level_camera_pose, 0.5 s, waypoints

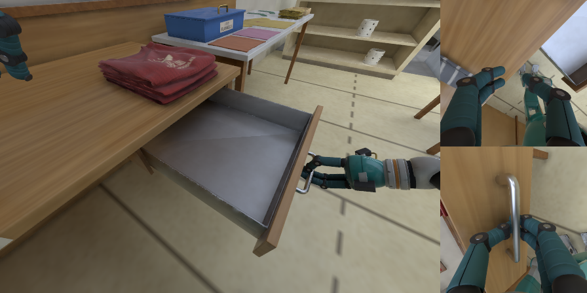R 236 350 223, -68 60 42, 50 80 -32, 0, tips 0 -2 143, 12 1 144, -12 1 144. L -285 72 199, 1 100 -1, 100 -1 9, 28, tips 0 23 146, 12 -22 147, -12 -22 147. Base. Head -5 48. Camera 1043, 0 74 67, 100 0 0
R559587306432560542550580468000t500500500i500500500m500500500 L429518300501600499600499509028t500500500i500500500m500500500 B500500500 E500500

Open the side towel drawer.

R562587304433561542551579467000t500520487i500486492m500486492 L429518300501600500600499510028 E498500
